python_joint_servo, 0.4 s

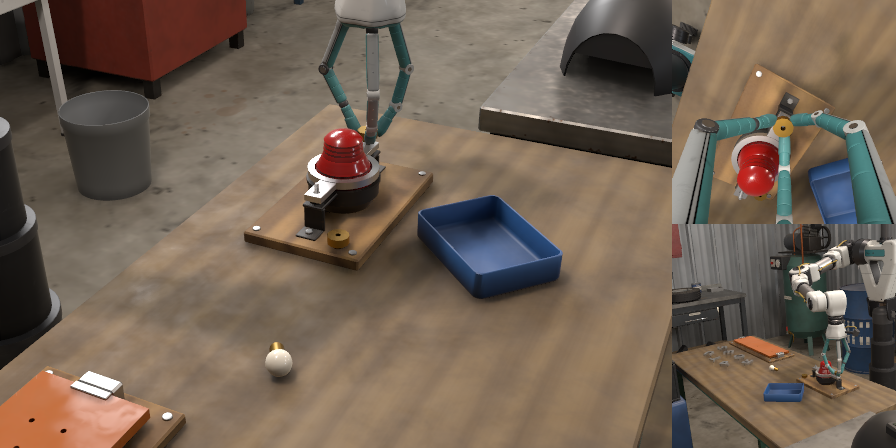R joints 78 -3 -93 63 -100 82 -108, 501 187 81, 0 0 -100, 100 -7 0, 19, tips 0 -16 199, 13 8 199, -14 9 199. Torso joints 473. Camera 892 -820 577, -34 79 -51, 92 39 -1
arm.servo_j([1.356, -0.054, -1.630, 1.103, -1.748, 1.434, -1.894])
arm.gripper.move(0.019)
arm.move_thumb(0.000, -0.016, 0.199)
arm.move_index(0.013, 0.008, 0.199)
arm.move_middle(-0.014, 0.009, 0.199)
torso.move(0.473)

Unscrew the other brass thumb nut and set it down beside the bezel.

arm.servo_j([1.370, -0.050, -1.637, 1.112, -1.732, 1.434, -2.160])
arm.gripper.move(0.004)
arm.move_thumb(0.000, 0.000, 0.194)
arm.move_index(-0.007, -0.007, 0.190)
arm.move_middle(0.005, -0.004, 0.191)
